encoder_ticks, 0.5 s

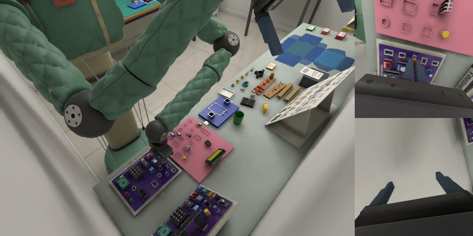R joints 67 -4 -49 93 -4 -116 -41, 863 150 1493, 78 -27 -57, -58 4 -81, 110. L joints 51 29 -94 105 49 -78 -3, 558 3 837, 0 0 -100, 100 10 0, 6. Torso joints 944. Camera 982 -190 1649, -53 37 -76, 63 78 -6
2811,1998,1494,3108,2003,723,1583,110,2624,2379,974,3239,2606,1162,2017,6,944

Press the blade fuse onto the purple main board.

2811,1998,1494,3108,2003,723,1583,110,2620,2375,972,3231,2602,1167,2015,0,944
